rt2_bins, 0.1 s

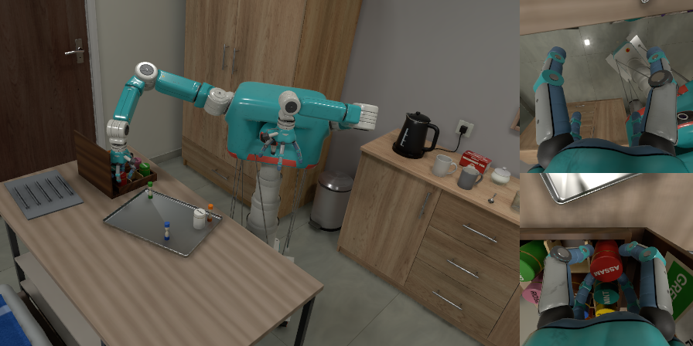R 336 -605 67, 1 1 -100, 17 -99 -1, 51, tips 0 -32 123, 32 0 123, 0 32 124, -32 0 123. L 418 31 308, 0 0 -100, 0 -100 0, 126, tips 0 73 123, 73 0 123, 0 -73 123, -73 0 123. Base. Camera 1819 7 1071, -86 -3 -51, -10 99 12

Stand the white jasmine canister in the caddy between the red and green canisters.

0 128 128 133 128 128 128 151 128 128 128 128 128 128 128 128 128 127 128 128 128 128 128 128 128 128 0 128 128 128 128 128 128 128 128 128 128 128 128 128 128 128
